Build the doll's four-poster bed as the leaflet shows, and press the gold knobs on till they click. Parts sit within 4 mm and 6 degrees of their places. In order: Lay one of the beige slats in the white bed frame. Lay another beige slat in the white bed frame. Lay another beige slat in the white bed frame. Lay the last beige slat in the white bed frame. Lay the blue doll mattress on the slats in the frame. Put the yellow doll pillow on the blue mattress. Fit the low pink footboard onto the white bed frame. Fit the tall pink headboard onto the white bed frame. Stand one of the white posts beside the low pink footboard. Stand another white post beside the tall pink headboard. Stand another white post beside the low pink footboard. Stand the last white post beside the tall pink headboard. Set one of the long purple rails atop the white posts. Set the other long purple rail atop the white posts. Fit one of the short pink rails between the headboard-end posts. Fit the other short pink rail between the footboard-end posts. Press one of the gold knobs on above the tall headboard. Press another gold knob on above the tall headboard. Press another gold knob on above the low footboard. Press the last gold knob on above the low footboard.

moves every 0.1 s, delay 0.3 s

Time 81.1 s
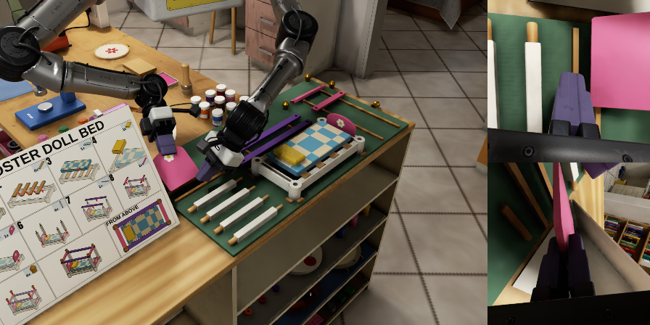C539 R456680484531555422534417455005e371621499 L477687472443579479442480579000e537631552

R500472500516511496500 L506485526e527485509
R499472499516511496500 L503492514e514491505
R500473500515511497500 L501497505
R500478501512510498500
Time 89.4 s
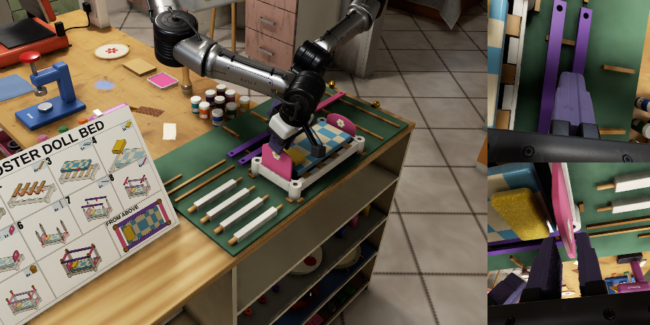C539 R523668478476594524430500429018e463614506 L522675522446579471432479570000e593621597

R495501483499481497500 L507491549
R495503481499481497500 L507492547e523491530
R495504480498481498500 L506494539e517492524
R494504480498481498500 L504495528
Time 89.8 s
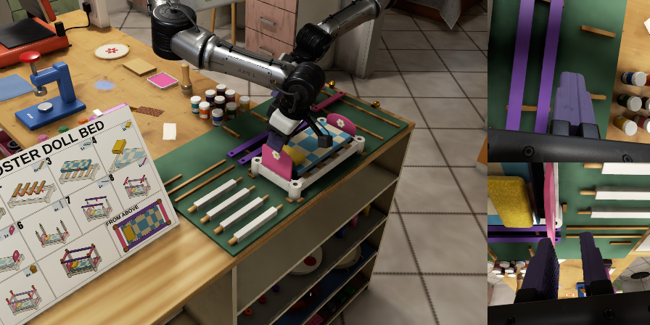C539 R521664473475595517449502414029e463609505 L524671542446579471432480570000e605617609

R494504480498480498500 L502497514
R494505481499480499500 L500499505
R495506482499481500500
R496507484498481500500
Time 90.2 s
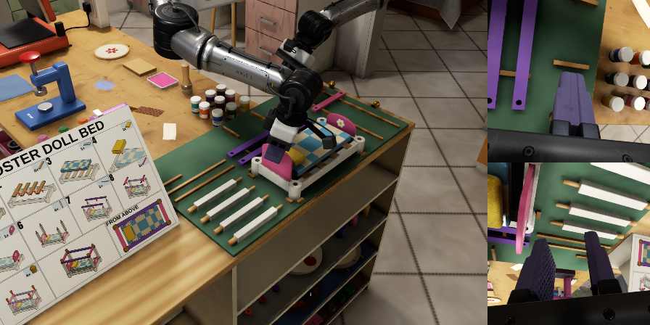C539 R519665465475596508475502403032e463609505 L527669556446579471432479570000e613615620

R497508486498481500500
R497509486499480500500
R497510487499480501500
R497511489498481501500
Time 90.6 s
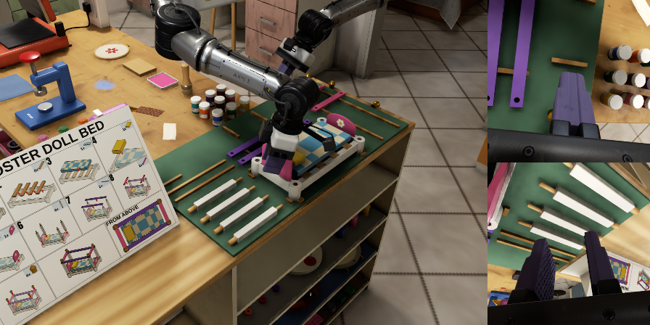C539 R517668457474597499503500400032e464609505 L527669557446579471432479570000e614614620

R497512491498481501500
R497513492499481502500e500502500
R498514492499481503500
R500514493498481503500
